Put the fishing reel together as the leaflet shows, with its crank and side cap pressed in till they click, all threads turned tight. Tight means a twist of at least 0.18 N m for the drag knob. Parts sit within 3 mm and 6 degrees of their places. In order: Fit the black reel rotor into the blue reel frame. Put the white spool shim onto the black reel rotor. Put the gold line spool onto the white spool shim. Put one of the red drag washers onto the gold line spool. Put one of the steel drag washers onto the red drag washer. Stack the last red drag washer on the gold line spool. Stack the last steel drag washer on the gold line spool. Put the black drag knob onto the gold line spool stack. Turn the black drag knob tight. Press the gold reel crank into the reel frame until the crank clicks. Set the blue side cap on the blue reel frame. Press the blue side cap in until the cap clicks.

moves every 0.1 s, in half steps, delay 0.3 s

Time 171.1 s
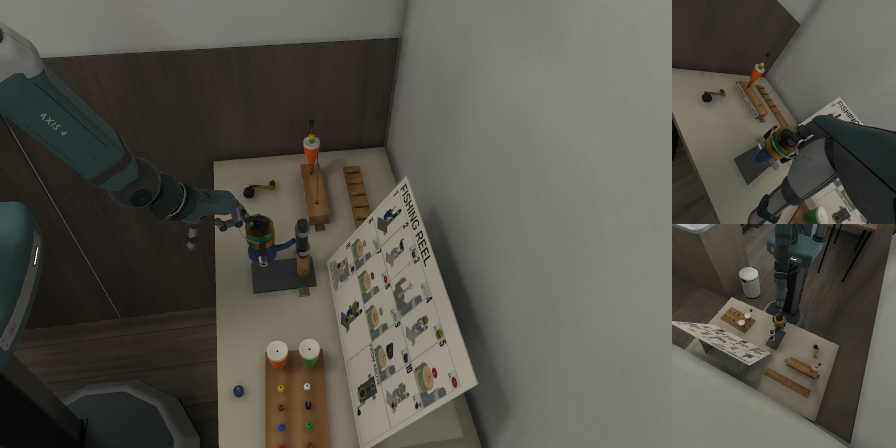C551 R451691402500600500587500549072t515488623i513606623m507544574e393561365

R530500479500508500500i500508497
R515500464500510500500i499508497
R491500460500508500500i498507497
R472502463i498504498
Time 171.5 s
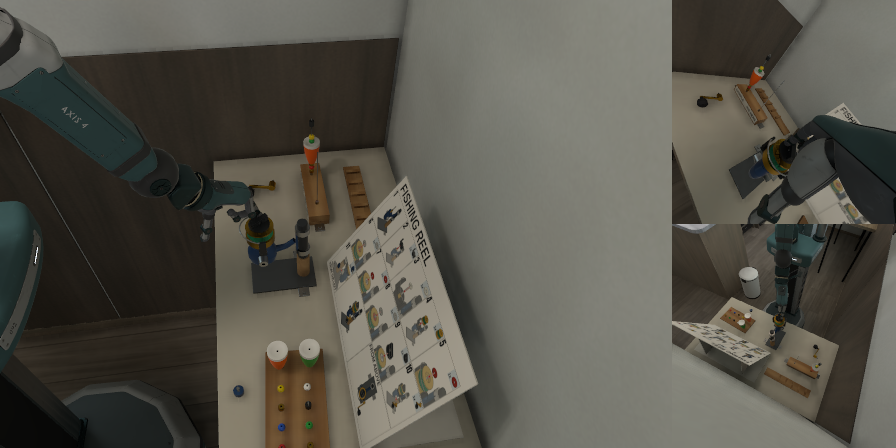C551 R458692407500600500586500551069t515488623i517600626m507544574e396563367

R461502479500500500500i497502499
R458502499500496502500i498500500
R470502519500492502500i499499500
R488502534500490500500i501497501
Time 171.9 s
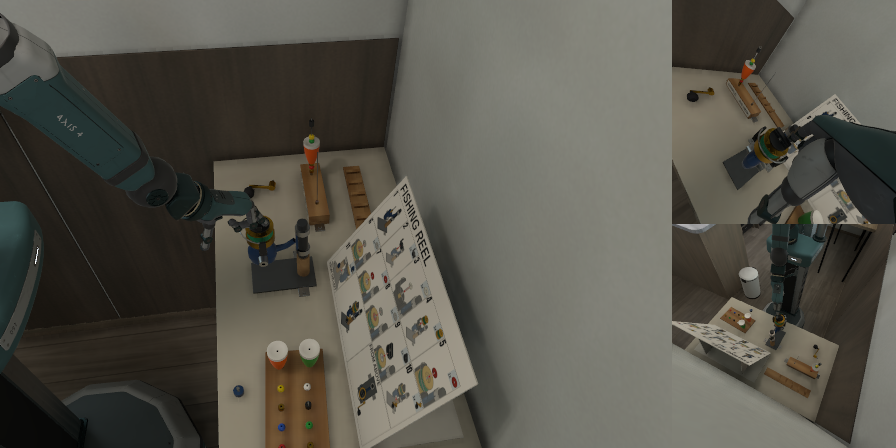C551 R458691402500600500588500547073t515488623i517609623m507544574e395562364

R509500540500492500500
R528500535i504501500
R537500519500500500500
R541500497500506500500
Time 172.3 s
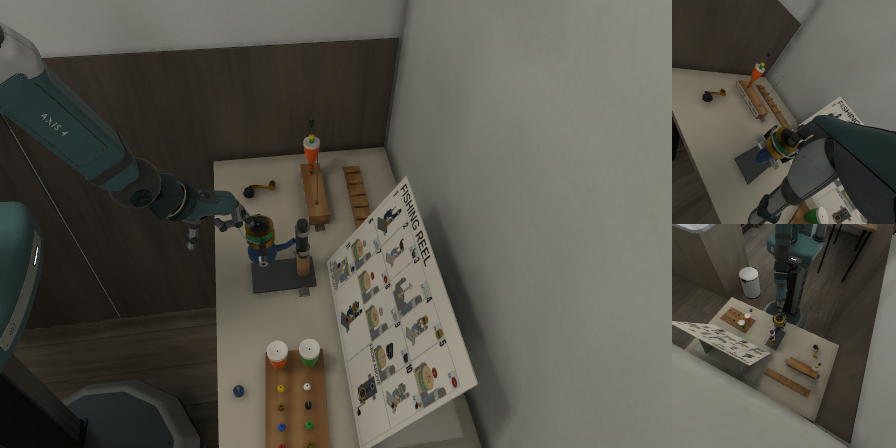C551 R451692402500600500587500550073t515488623i512607623m507544574e393561365

R529500477500508500500
R511500463500510500500i499501499
R491500462i498498500
R473500469i498495501
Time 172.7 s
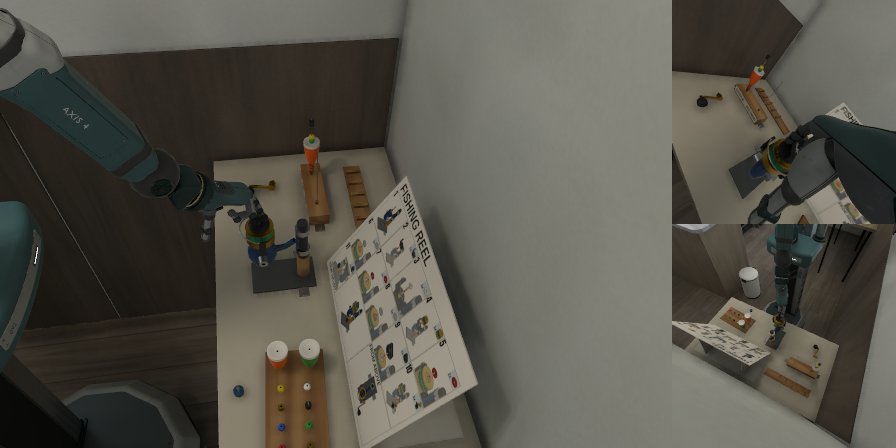C551 R458692407500600500586500550071t515488623i517604624m507544574e397563367

R464500485500498500500i498491503
R463502502500494500500i499488504
R474502508i500488504
R489500506i501492502
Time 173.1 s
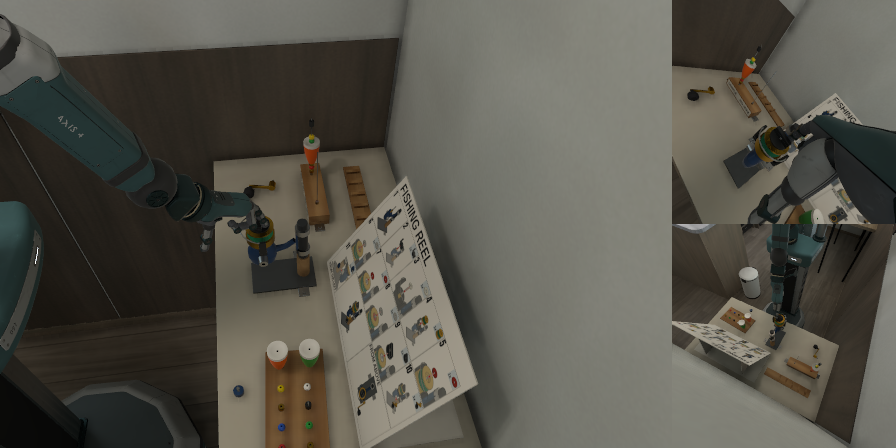C551 R457692401500600500589500546073t515488623i516608622m507544574e396562364

Ri501501500
Ri501508498
Ri500510498
Ri500509498
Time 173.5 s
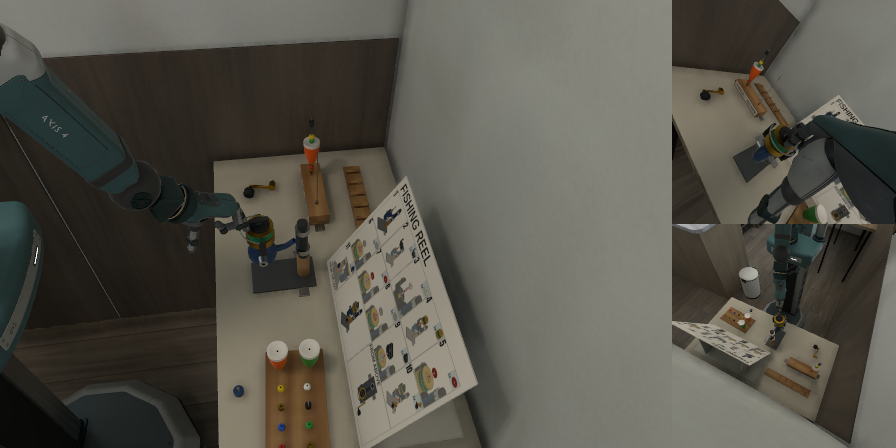C551 R452692401500600500587500549067t515488623i515595626m507544574e394561364

Ri500509497
Ri500509497
Ri501510496
R503498507500498500500i501512496
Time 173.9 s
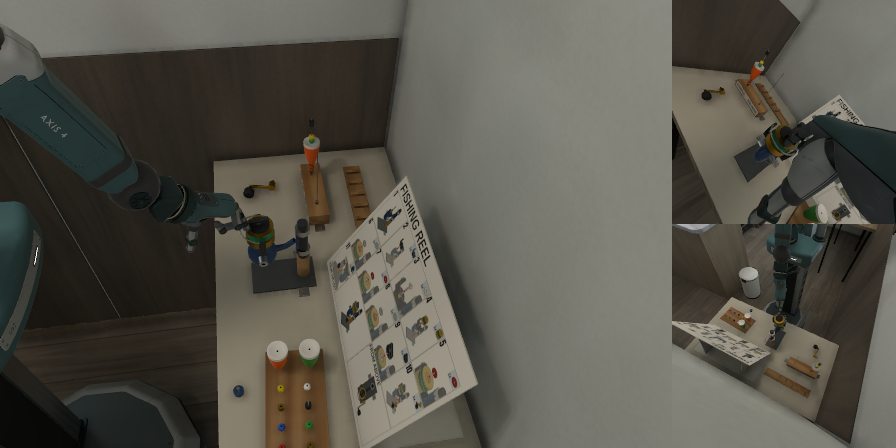C551 R451692401500600500587500549069t515488623i515599626m507544574e393561364

R502498513i501513495
R503500515500498498500
R505500515500496498500i501514494
R507500516i500515494
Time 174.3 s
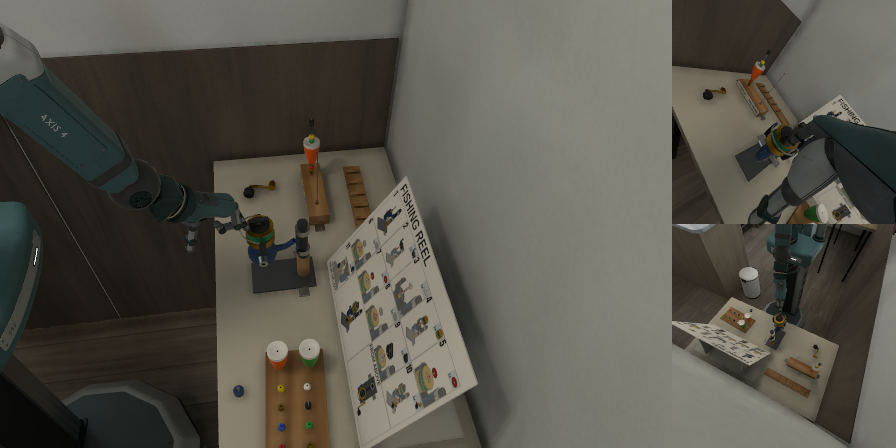C551 R451692401499600500587501549069t515488623i515600626m507544574e393561364

R508500514i499516493
R508500510i498516493
R512500510500500498500i497514493
R512500510
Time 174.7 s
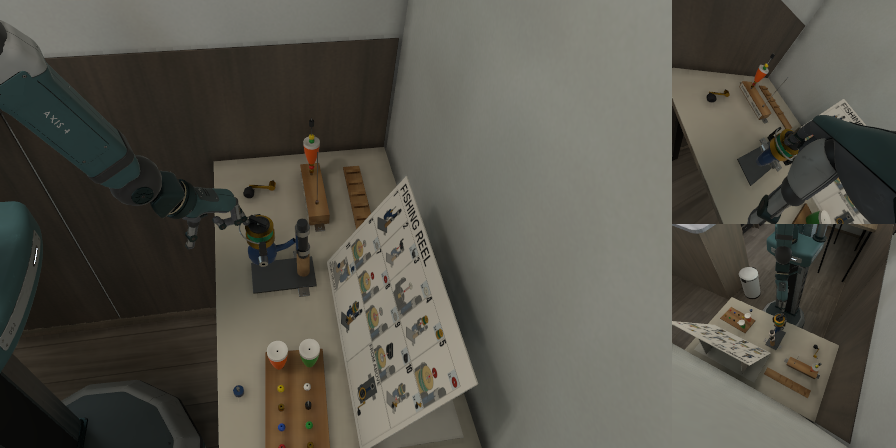C551 R450692404499600499586501551070t515488623i517602625m507544574e394561366

R515500509500500498500i497512494
R517500507
R517500507i498514493
R519502507
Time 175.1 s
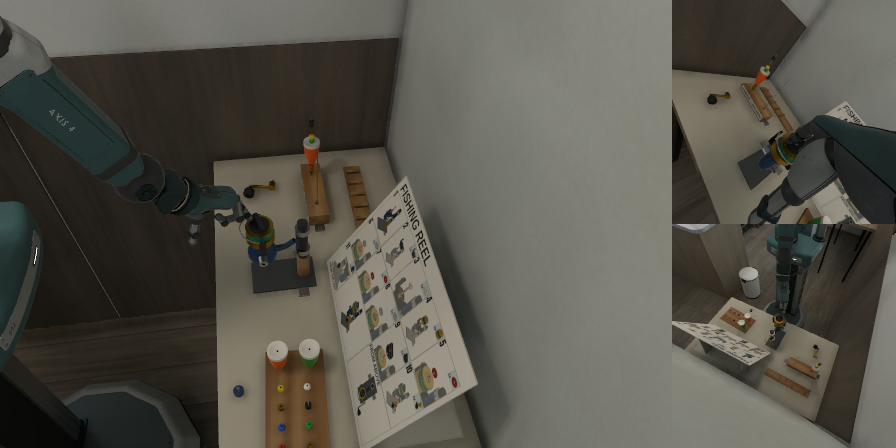C551 R451693406500600500585500552072t516488623i516605624m507544574e394562367

R519502505
R522502504500502500500i498516492
R524502502i498518492
R524502500
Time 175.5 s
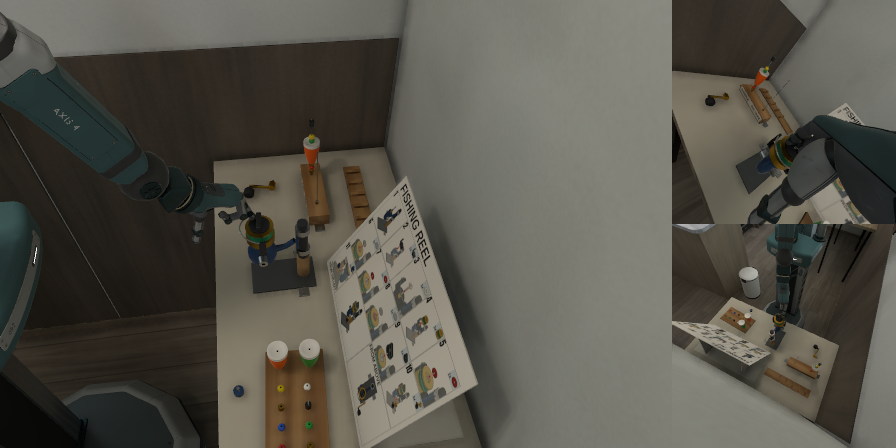C551 R453693407500600500585500552071t516488623i515603625m507544574e395562367

R523502498500504500500i497521490
R523502494i496522490
R524502492500504500500i495522489
R524502490500506500500
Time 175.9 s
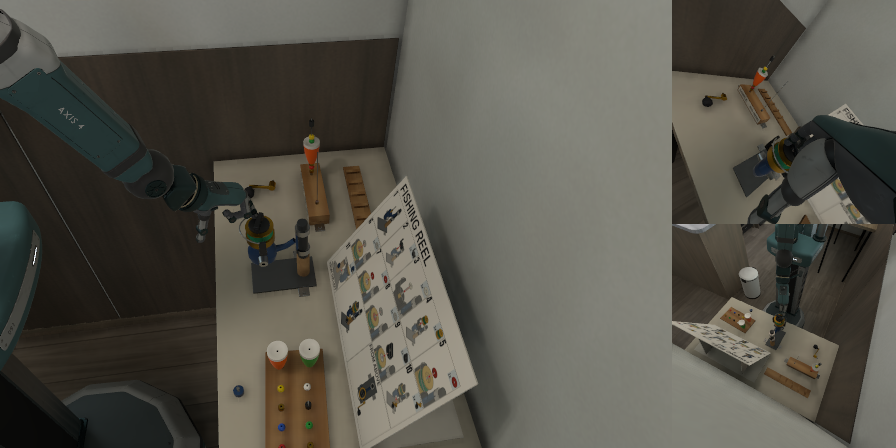C551 R455692408500600500585500552070t515488623i517601625m507544574e396563368

R526500488i494520489
R525498484500506500500
R518500479i492508494
R507500483500506500500i500492504
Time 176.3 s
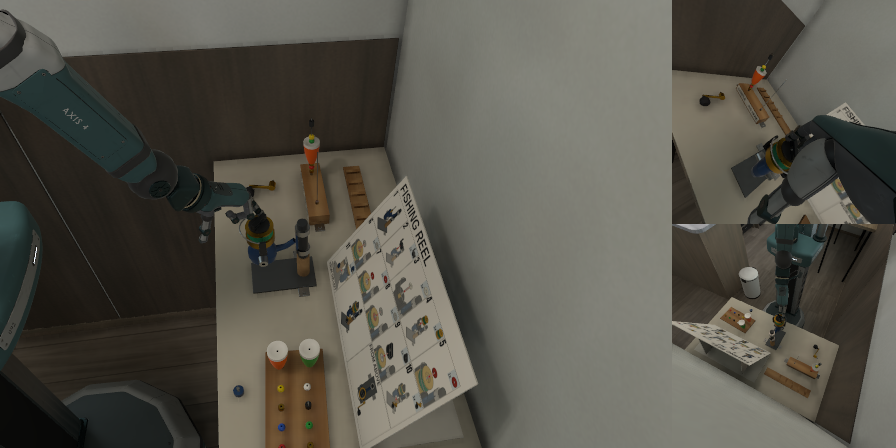C551 R456693408500600500586500552074t515488623i520610623m507544574e397563368

R502500486i503488506
R502500488500504500500i503489505
R500500488
R496500487500502500500
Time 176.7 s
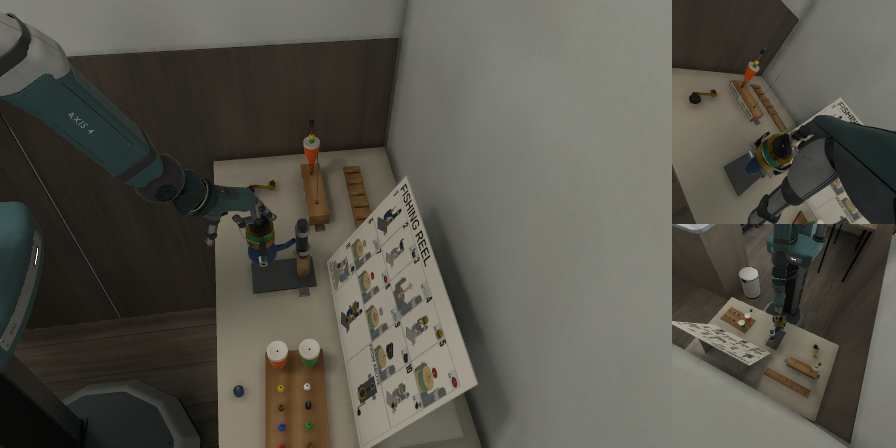C551 R459693405500600500587500549076t515488623i513613620m507544574e398563367

R496502489500502500500
R495502491
R494500491i500504499
R492500490
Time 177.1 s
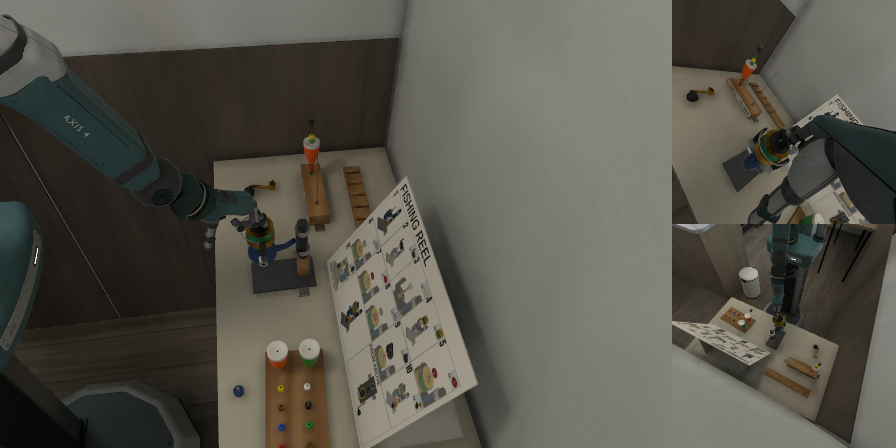C551 R459692403500600500588500547071t515488623i515603625m507544574e398563366

R491502492i500504499
R493500495
R491500494
R491500496
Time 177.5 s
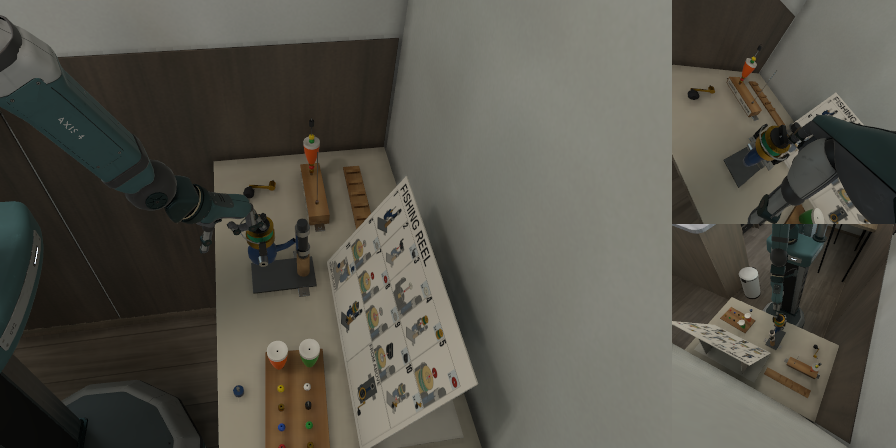C551 R457693401500600500588500547072t515488623i515606624m507544574e397562365

R490500498i500498501
R488500500
R487500502i501496502
R487500504500498500500i502494503
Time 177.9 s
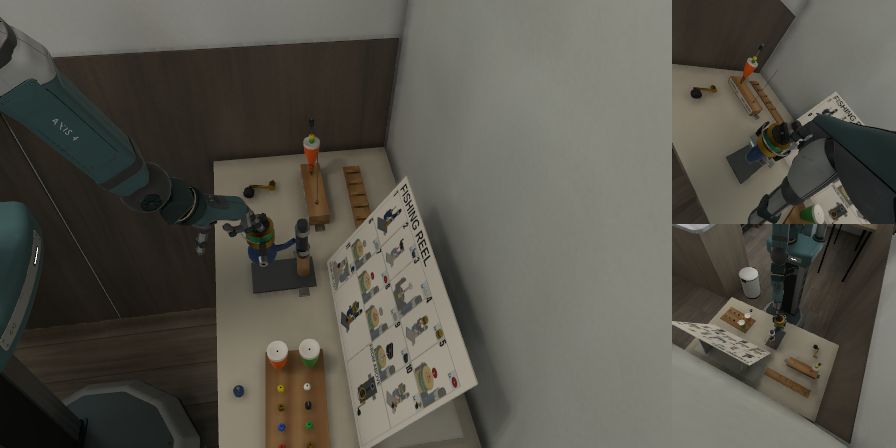C551 R456693400500600500589500547073t515488623i515609622m507544574e396562364

R485502503i503493503
R485502505498496500500i504491504
R484502509498494502500i505489505
R482502511i506488505
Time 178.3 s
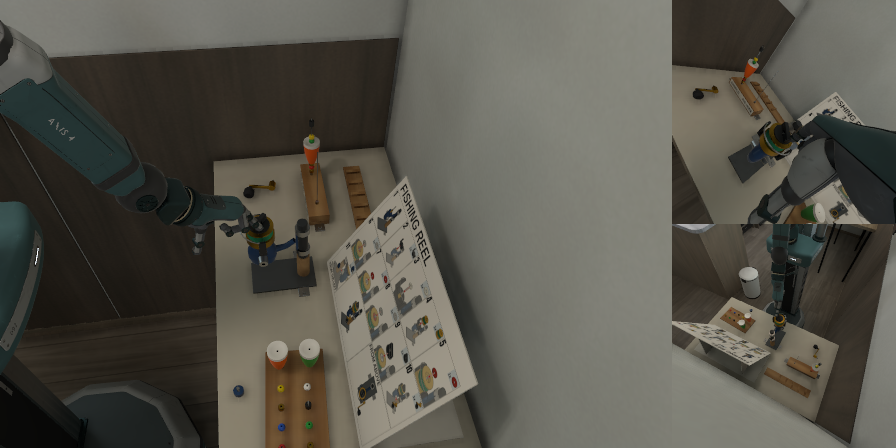C551 R454692400500600501589499547075t515488623i513611621m507544574e395561364

R481502515i507487506
R481502517498494500500i508485506
R482502521498492500500i508484507
R496500501500500500500i509483507
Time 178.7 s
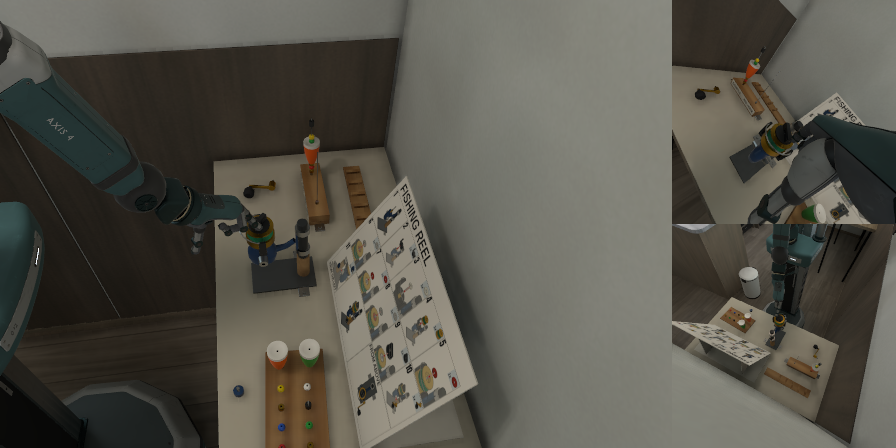C551 R454692400500600501588500547075t515488623i511612621m507544574e395561364

Ri510483507
Ri508485505
hold
Ri507486505
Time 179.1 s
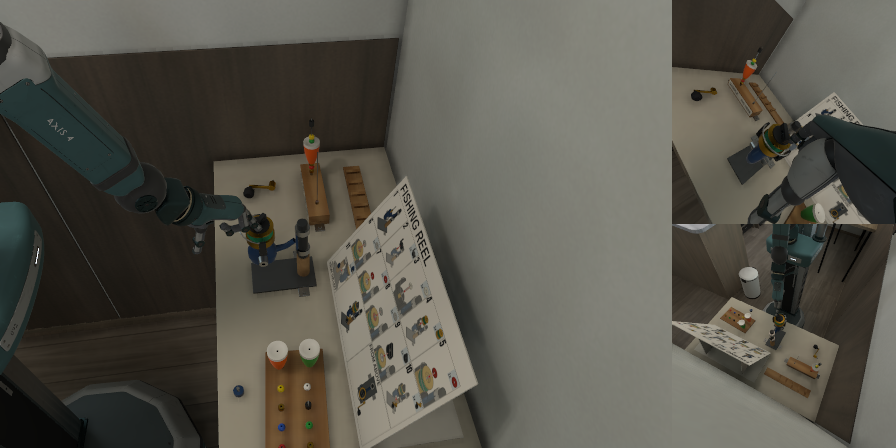C551 R455692400501600502589498545072t515488623i514606623m507544574e395561364

R486502510
Ri507485505
R484504509
R482504511i507487504
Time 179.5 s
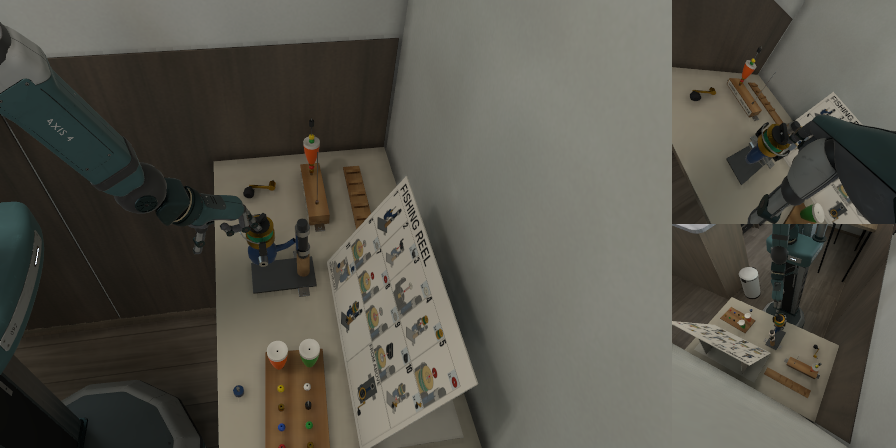C551 R455692400501600502589498546072t515488623i515606623m507544574e395561364

R479504513
R479504515498494502500
R479504515
hold
hold
